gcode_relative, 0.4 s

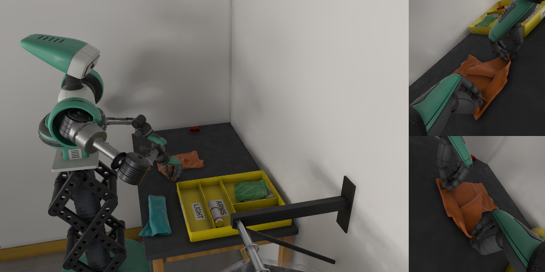R 386 -28 16, 0 1 -100, 74 67 1, 3, tips 15 35 124, 21 54 126, 4 52 126, -13 53 122, -28 54 110. L 350 132 26, -5 -12 -99, -95 30 1, 0, tips 15 -41 125, 21 -54 126, 3 -49 126, -13 -47 121, -28 -49 109. Base. Camera 246 -1619 1069, 17 87 -47, 98 -20 -3

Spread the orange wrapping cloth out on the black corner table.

T1 G91 G1 X-0.4 Y-0.4 Z-3.6 A0.0 B0.0 C0.0 S0.0
T1 M100 (thumb) 0.0 5.9 0.7
T1 M100 (index) 0.1 -4.9 -0.7
T1 M100 (middle) 0.0 -3.0 0.0
T1 M100 (ring) 0.0 -3.1 0.1
T1 M100 (little) -0.1 -3.0 0.1
T2 G91 G1 X0.0 Y0.0 Z0.0 A0.0 B0.0 C0.0 S0.2
